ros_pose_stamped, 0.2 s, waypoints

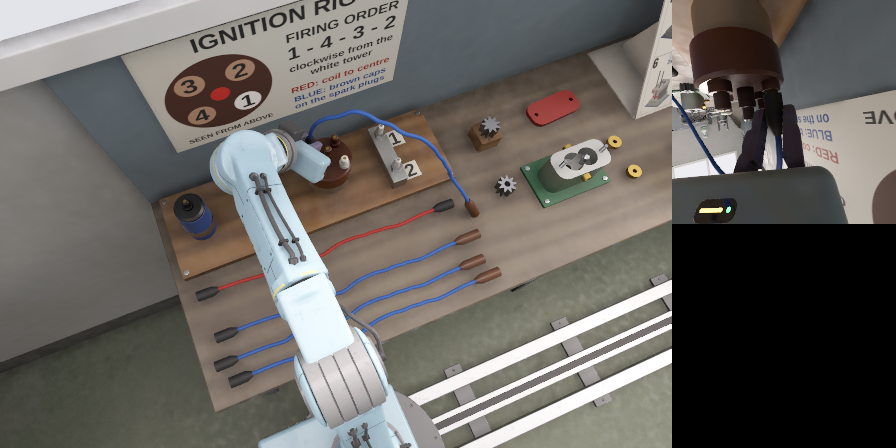R 617 -88 159, 39 -61 -69, 85 53 0, 18. Base. Camera 190 44 939, 31 -15 -94, -38 -92 2
pose: {position: {x: 0.6171, y: -0.0882, z: 0.1591}, orientation: {x: 0.443, y: 0.804, z: -0.191, w: 0.348}}
gripper: {position: 0.0182}
base: {forward: 0.0000, left: 0.0000, turn_left: 0.000}

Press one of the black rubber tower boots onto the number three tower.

pose: {position: {x: 0.6178, y: -0.0891, z: 0.1423}, orientation: {x: 0.446, y: 0.806, z: -0.190, w: 0.340}}
gripper: {position: 0.0096}
